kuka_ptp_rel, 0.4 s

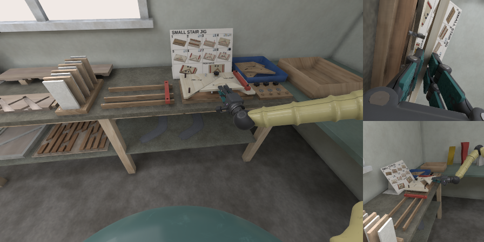R joints 120 57 38 129 -21 63 34, 778 -251 71, 99 14 0, 0 1 100, 12. Torso joints 404. Base. Head -2 45. Camera 132 -4 493, 71 -3 -71, -4 -100 0

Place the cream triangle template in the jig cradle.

PTP_REL {A1 -0.01, A2 0.02, A3 -0.04, A4 0.34, A5 0.00, A6 0.32, A7 -0.11}
GRIP(6.0)
